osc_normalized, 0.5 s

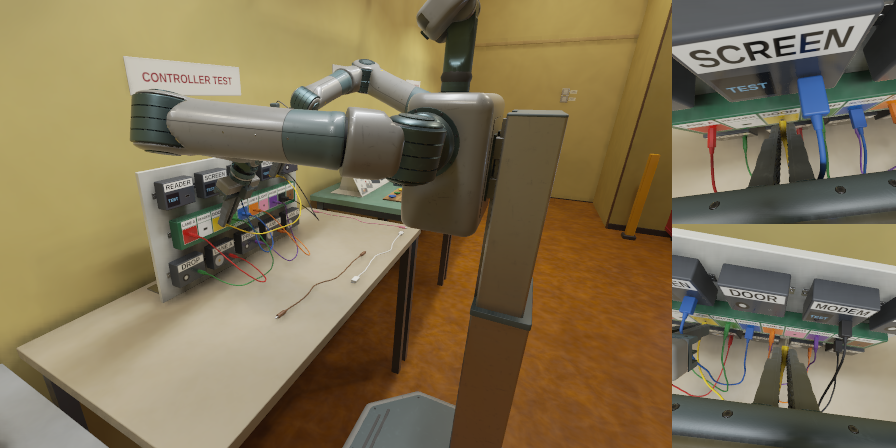R 618 -58 320, 50 0 -87, 1 -100 0, 9. L 672 131 198, 49 0 -87, 1 -100 0, 9. Base. Camera -108 846 564, 45 -82 -35, -88 -48 1

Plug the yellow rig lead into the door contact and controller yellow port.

[-0.007, -0.002, 0.000, 0.000, 0.000, 0.000, 1.00, 0.066, -0.001, 0.004, 0.000, 0.000, 0.000, 1.00, -0.002, 0.001, 0.001]
